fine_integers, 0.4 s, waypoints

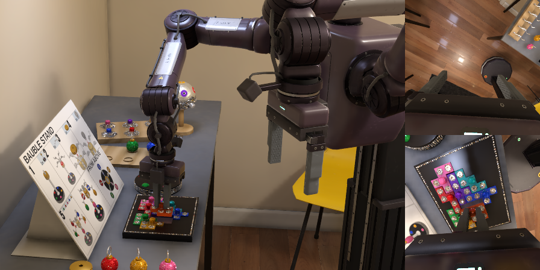R 427 -211 63, 0 0 -100, -77 64 0, 14. L 433 464 455, 0 0 -100, 0 -100 0, 110. Base. Camera 924 1308 899, -35 -86 -37, -93 36 2
42667,-21142,6281,-13256,28469,-53,1429,43288,46391,45547,31402,-3,-29,11000,0,0,0

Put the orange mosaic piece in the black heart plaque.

42579,-21297,6324,-13144,28542,-54,36,43329,46418,45519,31408,-3,-18,11000,-11,24,2
